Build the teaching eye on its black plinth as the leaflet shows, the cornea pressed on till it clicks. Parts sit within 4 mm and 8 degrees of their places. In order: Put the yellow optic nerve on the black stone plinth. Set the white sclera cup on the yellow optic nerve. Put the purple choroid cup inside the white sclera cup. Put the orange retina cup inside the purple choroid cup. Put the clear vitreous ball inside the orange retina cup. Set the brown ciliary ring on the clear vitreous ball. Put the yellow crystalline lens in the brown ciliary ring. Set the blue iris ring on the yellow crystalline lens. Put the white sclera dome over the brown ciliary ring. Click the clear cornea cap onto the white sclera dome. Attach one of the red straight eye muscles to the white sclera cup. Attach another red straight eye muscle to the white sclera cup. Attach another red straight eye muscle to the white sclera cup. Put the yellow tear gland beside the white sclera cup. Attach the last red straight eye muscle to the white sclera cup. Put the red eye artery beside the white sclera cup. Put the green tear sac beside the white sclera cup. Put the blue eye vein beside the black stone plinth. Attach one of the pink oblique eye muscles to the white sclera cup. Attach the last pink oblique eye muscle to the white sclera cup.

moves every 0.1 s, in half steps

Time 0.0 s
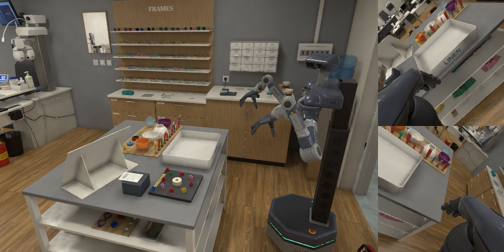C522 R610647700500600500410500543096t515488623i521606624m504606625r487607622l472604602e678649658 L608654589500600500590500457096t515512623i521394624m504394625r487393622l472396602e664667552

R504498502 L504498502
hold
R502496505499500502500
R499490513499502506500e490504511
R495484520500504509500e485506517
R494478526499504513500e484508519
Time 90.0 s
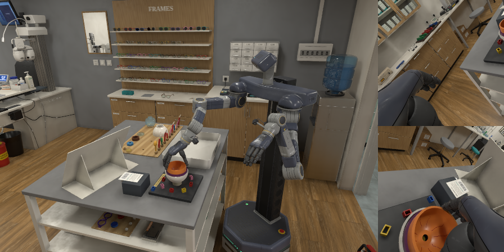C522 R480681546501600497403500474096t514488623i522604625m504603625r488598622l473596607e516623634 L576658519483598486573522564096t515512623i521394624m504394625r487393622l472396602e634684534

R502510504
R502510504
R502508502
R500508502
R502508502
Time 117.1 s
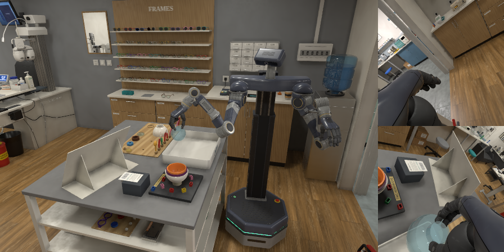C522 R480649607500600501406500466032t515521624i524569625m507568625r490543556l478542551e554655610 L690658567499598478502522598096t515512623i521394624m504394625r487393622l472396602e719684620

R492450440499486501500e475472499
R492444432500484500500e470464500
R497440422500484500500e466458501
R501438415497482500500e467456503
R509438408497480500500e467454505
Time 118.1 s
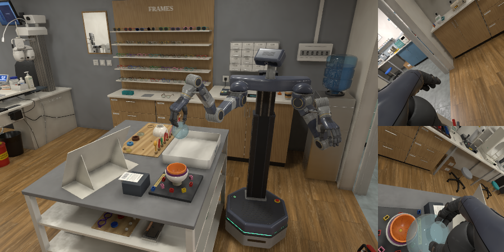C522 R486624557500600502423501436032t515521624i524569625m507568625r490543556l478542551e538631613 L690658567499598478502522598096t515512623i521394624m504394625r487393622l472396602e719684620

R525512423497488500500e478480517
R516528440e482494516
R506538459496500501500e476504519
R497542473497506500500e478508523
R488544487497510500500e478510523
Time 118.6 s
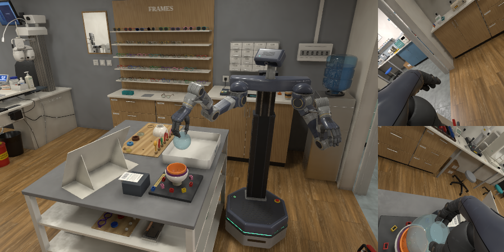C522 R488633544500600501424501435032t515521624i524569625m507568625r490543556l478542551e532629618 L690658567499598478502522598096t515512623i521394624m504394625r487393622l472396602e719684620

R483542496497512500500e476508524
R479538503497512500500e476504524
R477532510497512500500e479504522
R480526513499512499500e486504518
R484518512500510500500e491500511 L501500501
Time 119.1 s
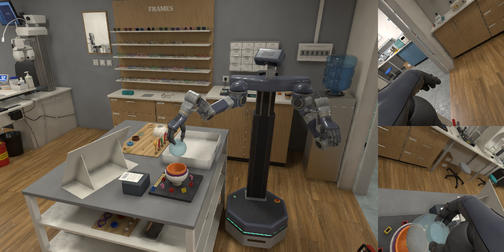C522 R482643545500600500417500445032t515521624i524569625m507568625r490543556l478542551e526631624 L690658567499598478502522598096t515512623i521394624m504394625r487393622l472396602e719684620

R488512511500508500500e492498510
R493506507500506500500e495496507
R498500504
hold
hold
hold
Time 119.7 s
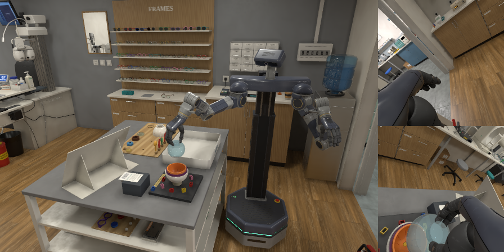C522 R480645546500600500415500448032t515521624i524569625m507568625r490543556l478542551e524631626 L690658566499598478502522598096t515512623i521394624m504394625r487393622l472396602e719684619

R500516503
R500538503
R500558503499500501500
R501566501
R503566503
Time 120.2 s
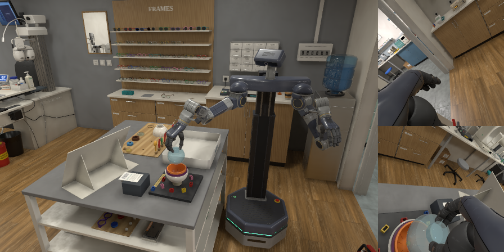C522 R480657546500600500415499448032t515521624i524569625m507568625r490543556l478542551e524639628 L690658566499598478502522598096t515512623i521394624m504394625r487393622l472396602e719684619

R503558503
R501546501
R503534503
R503516503
hold
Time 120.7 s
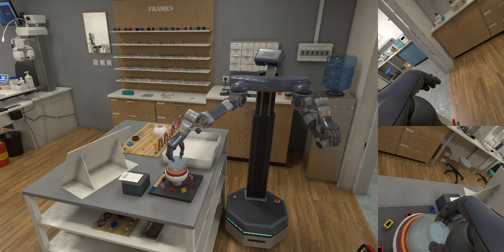C522 R480669546500600500415499448032t515521624i524569625m507568625r490543556l478542551e525647630 L690658566499598478502522598096t515512623i521394624m504394625r487393622l472396602e719684619

hold
R501498501
R501502501
R501506501500500497500
R500508503
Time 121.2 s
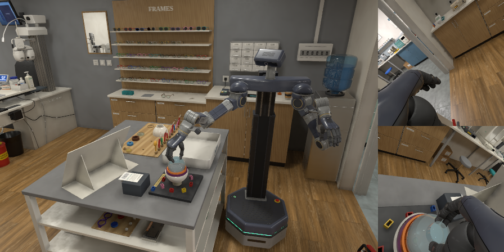C522 R480670546501600500415501448032t515521624i524569625m507568625r490543556l478542551e525647630 L690658566499598478502522598096t515512623i521394624m504394625r487393622l472396602e719684619

R500508503501500499500
R500510503501500499500
R501510501
R503508503
R503508503
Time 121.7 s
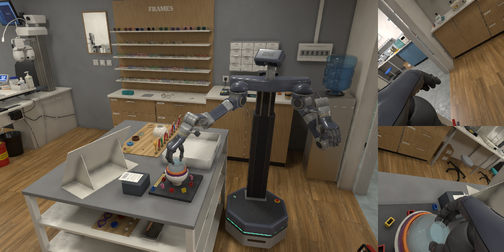C522 R480673546502600501415502448032t515521624i524569625m507568625r490543556l478542551e525648630 L690658566499598478502522598096t515512623i521394624m504394625r487393622l472396602e719684619

R501508501
R501508501
R503508503
R503508503
R501508501
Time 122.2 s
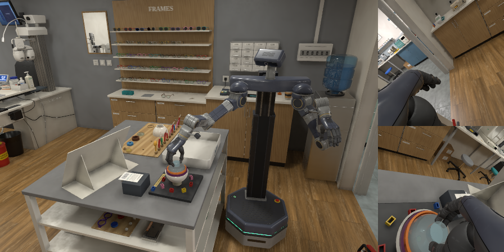C522 R480676546502600501415502448032t515521624i524569625m507568625r490543556l478542551e526650631 L690658566499598478502522598096t515512623i521394624m504394625r487393622l472396602e719684619

R501508501
R501510501
R503508503
R503504503
hold
hold
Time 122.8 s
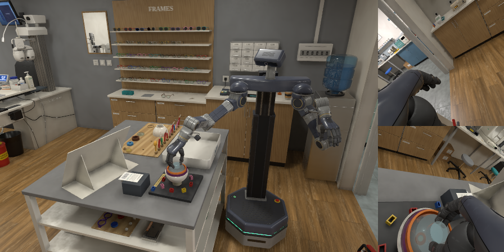C522 R480678546501600501415501448032t515521624i524569625m507568625r490543556l478542551e526651631 L690658567499598478502522598096t515512623i521394624m504394625r487393622l472396602e719684619

R501500501t502514498i499494499m499493498
R501502501t500502500i500499500m500499500
Rt500499500i500501500m500501500
Rt500498500i500503500m501503500
Rt500497500i500504500m500504500
Rt500495500i500507500m500508500r500499501l500499501
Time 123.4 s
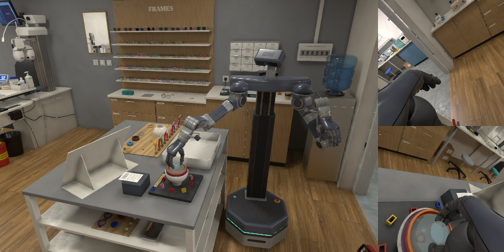C522 R480679546501600501415502448038t515518625i524571626m507571625r490543556l478542551e526651631 L690658567499598478502522598096t515512623i521394624m504394625r487393622l472396602e719684619

Rt500487500i500517500m500517500r500499502
Rt500477499i500527498m500527498r500498506l501498505
Rt500475498i499527497m500528497r500499504l501499504
R500500503t500487499i499512499m499521497r500499506l501498504
Rt500499500i500499501m500502501r500499505l500499504
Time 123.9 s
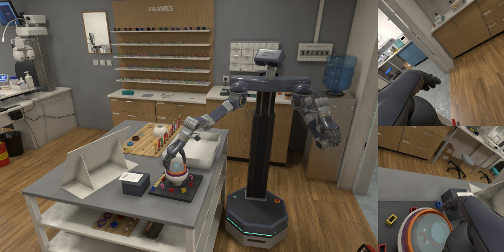C522 R480679546502600501415502448096t515492623i523602624m506604623r490541561l479539556e526651631 L690658566499598478502522598096t515512623i521394624m504394625r487393622l472396602e719684619

Rt500505501i500494502m500493502l500500504
Rm500491502
Ri500498500m500495501r500500501
Rt500501500
R501496501t500501500
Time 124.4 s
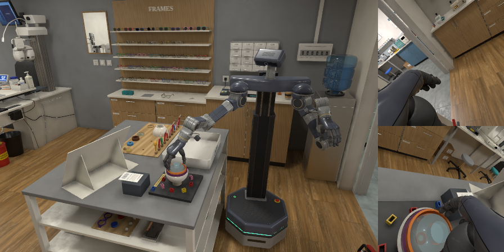C522 R480679546502600501415502448083t515497624i523596625m506596625r490540566l478539559e526651631 L690658567499598478502522598096t515512623i521394624m504394625r487393622l472396602e719684619

R501488501
R503470503e496480496
R500460506e493474498
R494462514
R486472526500498500500
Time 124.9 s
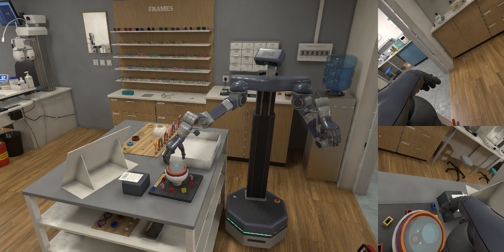C522 R478671548501600501415502448083t515498624i523596625m506596625r490540566l478539560e525647631 L690658567499598478502522598096t515512623i521394624m504394625r487393622l472396602e719684620

R472478544
R457484560500498500500
R451490571500498500500
R449494578500498500500
R448498580500498500500
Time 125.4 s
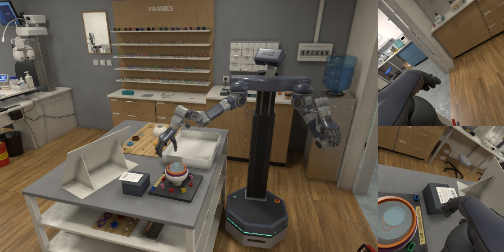C522 R466669566501600501416501446083t515498624i523596625m506596625r490540566l478539560e519650642 L690658567499598478502522598096t515512623i521394624m504394625r487393622l472396602e719684620

R448500577500496500500
R453500573
R457500566e487502542
R468500551499498501500
R479500533
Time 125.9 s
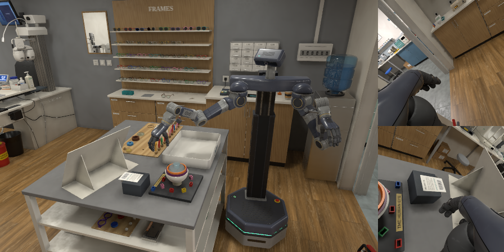C522 R454669582501600500417501444083t515498624i523596625m506596625r490540566l478539560e516652654 L690658567499598478502522598096t515512623i521394624m504394625r487393622l472396602e719684620

R492500515500500500500
hold
R503496500
hold
hold
hold
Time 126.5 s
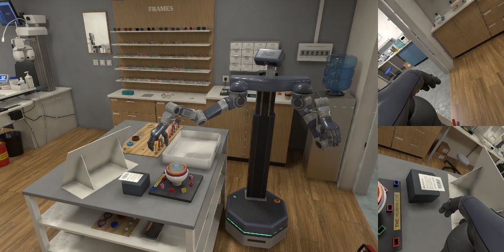C522 R453669583501600500417501444083t515498624i523596625m506596625r490540566l478539560e515652655 L690658567499598478502522598096t515512623i521394624m504394625r487393622l472396602e719684620

B497500501
B490501502
B481503504
B473504506
B466504508
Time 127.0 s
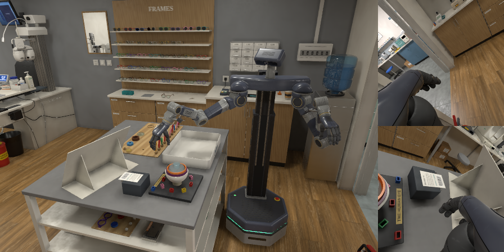C522 R457670588501600501418501443083t515498624i523596625m506596625r490540566l478539560e518652661 L693658574499598478500522598096t515512623i521394624m504394625r487393622l472396602e722684628

B458505510
B452506511
B446506512
B441507513
B437508514
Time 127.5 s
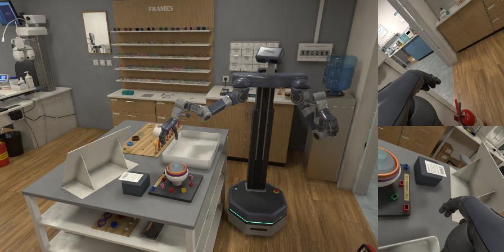C522 R469669606501600500420501439083t515498624i523596625m506596625r490540566l478539560e527652682 L706658603500598478496522598096t515512623i521394624m504394625r487393622l472396602e732684658

B434508515
B432507516
B431508516
B431508516
B432508515
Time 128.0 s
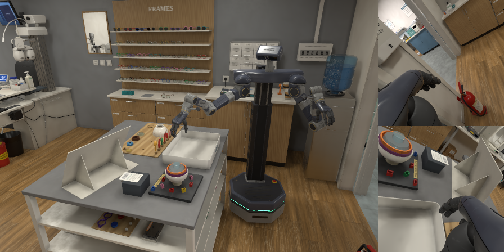C522 R485669633501600500424501435083t515498624i523596625m506596625r490540566l478539560e538652711 L722658643502598478490522597096t515512623i521394624m504394625r487393622l472396602e744684700

B434507515
B436507514
B440507514
B445507513
B451506511
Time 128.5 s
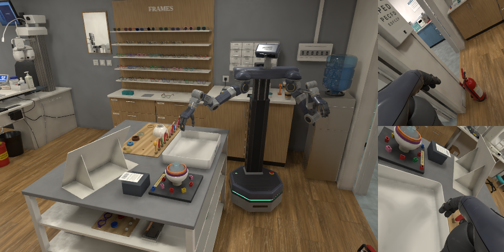C522 R497669658501600500428501431083t515498624i523596625m506596625r490540566l478539560e546652738 L733658681503598478485522596096t515512623i521394624m504394625r487393622l472396602e753684738

B458505509
B465504508
B472504507
B480503505
B488501503
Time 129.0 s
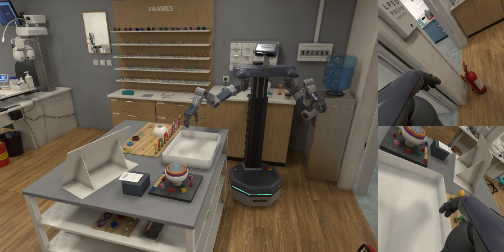C522 R504669671501600500430501429083t515498624i523596625m506596625r490540566l478539560e550652753 L739658701503598478482522596096t515512623i521394624m504394625r487393622l472396602e757684759

hold
B498494501
B496485502
B493475505
B491467506
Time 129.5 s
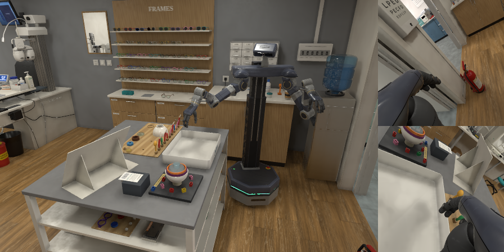C522 R501669671500600501430501428083t515498624i523596625m506596625r490540566l478539560e545652755 L736659703503598479482521596096t515512623i521394624m504394625r487393622l472396602e751684762

B489459508
B486452509
B485446510
B484442511
B483439512
